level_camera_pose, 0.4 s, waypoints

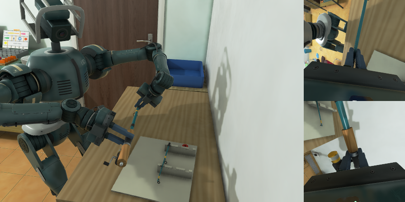R -64 446 628, 90 38 -19, 41 -90 15, 21. L -51 522 1014, -56 77 32, 77 62 -14, 8. Base. Camera 699, 1 44 90, 100 -3 0
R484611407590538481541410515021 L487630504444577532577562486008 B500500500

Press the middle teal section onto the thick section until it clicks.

R484611408591539484541410516000 L487630503445577531578561487040
